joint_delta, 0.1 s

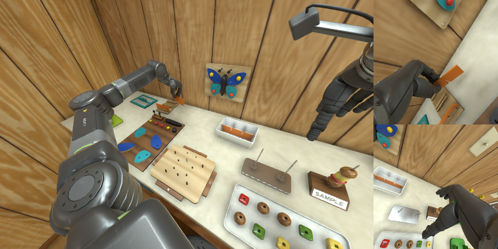R joints 126 14 -81 98 -95 98 -96, 435 31 292, 0 0 -100, 100 0 0, 96, tips 15 -12 123, 21 106 124, 4 106 125, -13 107 122, -28 104 102. L joints 101 83 -88 77 82 -60 -13, 496 629 112, 1 24 -97, -100 5 0, 0, tips 15 -41 124, 23 -53 126, 6 -54 125, -10 -42 57, -22 -41 51. Torso joints 241. Base. Head 47 38. Camera 95 67 478, 48 58 -66, 73 -68 -6

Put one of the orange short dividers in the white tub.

L529492461560540511460501t502484493i498508497m500507497r500500500l501500500 B500500500
